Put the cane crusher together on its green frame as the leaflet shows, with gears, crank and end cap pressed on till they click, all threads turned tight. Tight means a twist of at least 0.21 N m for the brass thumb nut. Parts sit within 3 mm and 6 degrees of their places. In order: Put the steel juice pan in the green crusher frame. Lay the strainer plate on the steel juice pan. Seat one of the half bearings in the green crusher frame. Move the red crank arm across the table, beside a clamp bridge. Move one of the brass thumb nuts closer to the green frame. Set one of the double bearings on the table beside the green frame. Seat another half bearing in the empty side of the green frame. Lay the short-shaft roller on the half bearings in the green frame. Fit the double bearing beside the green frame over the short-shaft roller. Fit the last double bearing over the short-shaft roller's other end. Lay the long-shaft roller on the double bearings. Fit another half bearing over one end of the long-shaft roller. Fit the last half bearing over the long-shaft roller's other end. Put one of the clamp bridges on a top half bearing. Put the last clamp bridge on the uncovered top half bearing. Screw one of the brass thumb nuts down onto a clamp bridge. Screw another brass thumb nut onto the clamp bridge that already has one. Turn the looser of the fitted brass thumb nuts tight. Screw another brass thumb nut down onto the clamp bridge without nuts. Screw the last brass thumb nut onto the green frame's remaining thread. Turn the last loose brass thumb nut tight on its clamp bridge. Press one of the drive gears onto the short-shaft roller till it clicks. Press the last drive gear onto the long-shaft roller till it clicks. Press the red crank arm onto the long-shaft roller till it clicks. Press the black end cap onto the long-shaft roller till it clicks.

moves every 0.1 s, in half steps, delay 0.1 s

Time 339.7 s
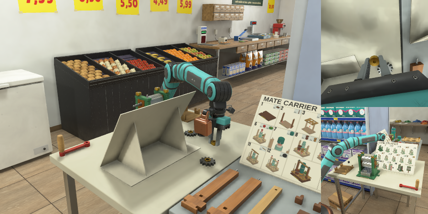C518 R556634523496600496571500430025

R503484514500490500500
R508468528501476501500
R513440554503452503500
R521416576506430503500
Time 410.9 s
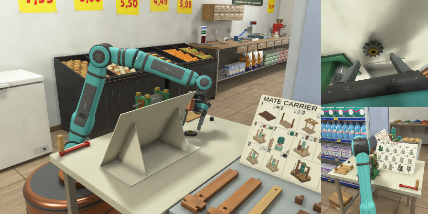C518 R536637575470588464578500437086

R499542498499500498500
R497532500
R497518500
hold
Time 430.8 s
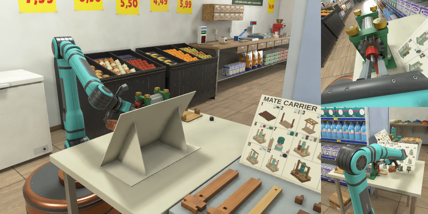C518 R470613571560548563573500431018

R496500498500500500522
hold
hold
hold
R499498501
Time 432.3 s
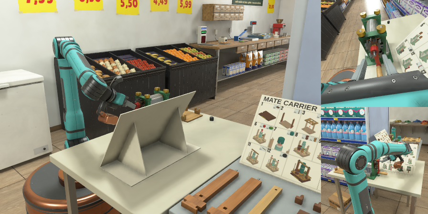C518 R462601563553556563577498437046

R544408532467472513500
R572428550466470511500
R596452564464468511500
R614470572463466508500
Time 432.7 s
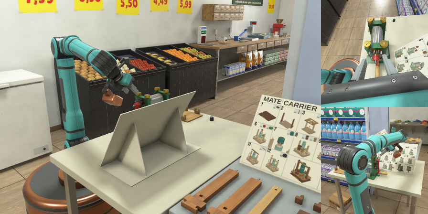C518 R467586566540571559586494450046

R624486578461464507500
R627494580460464503500
R629498580458462502500
R630502579458460501500
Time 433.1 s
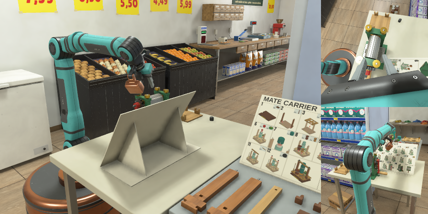C518 R485583577525583549594490469046

R632504581458460499500
R632508579459458498500
R632510579459458496500
R632516578460458495500
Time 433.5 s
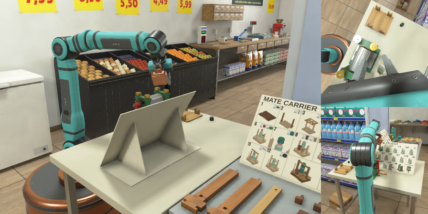C518 R506583589515593533599486493046

R633526575460456492500
R630540574460456492500
R622558570461454489500
R617576566462452488500
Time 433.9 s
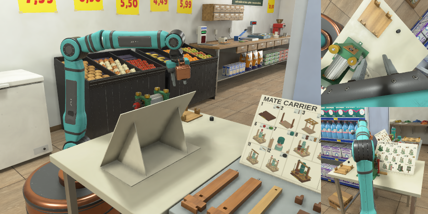C518 R526587601512598515597485519046

R610590561462452488500
R605600558462452487500
R599608554463450486500
R597612553464450483500
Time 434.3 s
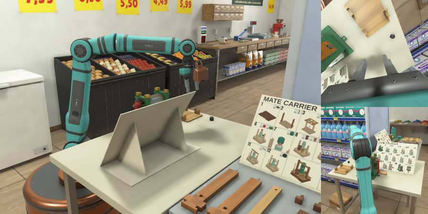C518 R544599610516599498588487546046

R596614550464448482500
R595616549466448482500
R593614548466448482500
R588610547467450482500
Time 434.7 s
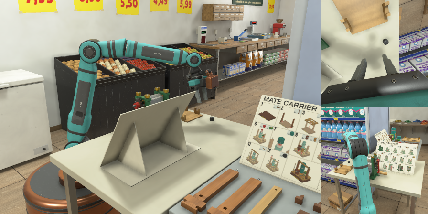C518 R560617619526595484571492570046

R571590539474458483500
R553568530480468487500
R530538516
R513520506495490496500
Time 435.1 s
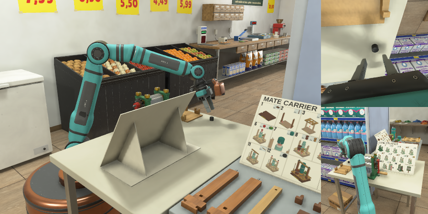C518 R572632625538590477552499585046

R503506501
hold
hold
hold
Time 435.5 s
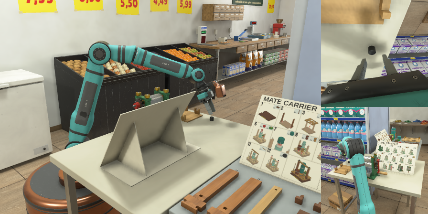C518 R574635626541588477548501588046

hold
R496496497
R496494497
hold
R498496496
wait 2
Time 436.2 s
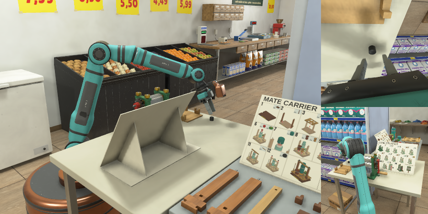C518 R574635626541588477548500588046

R497496499
hold
R497502499
R496514497
R495528496
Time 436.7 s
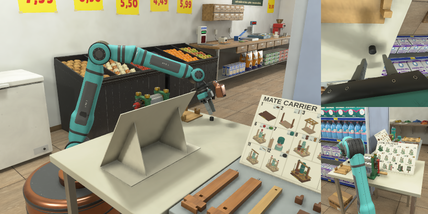C518 R574635626541588477548500588046

R495540496
R495542496
R496538497
R497526499
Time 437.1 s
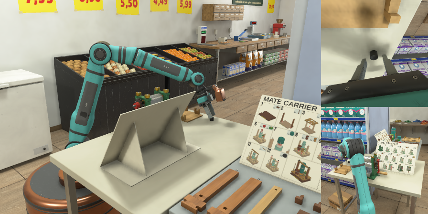C518 R574641625541588477548500588046

hold
hold
hold
R497498499500500500460
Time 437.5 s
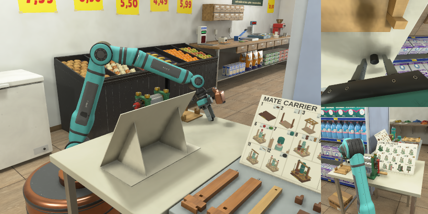C518 R574644625541588477548500588046

R497496499500500500460
R497496499500500500465
hold
R497492499
R497484499
